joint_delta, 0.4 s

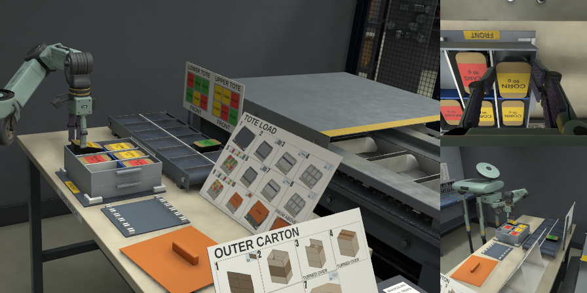R joints -53 112 55 135 -131 -96 -93, 460 -115 952, 0 0 -100, -1 100 0, 58. Torso joints 562. Base. Camera -78 -1677 1549, 54 77 -34, 84 -54 9

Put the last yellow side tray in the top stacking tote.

R516471512513526492481496 B500500500
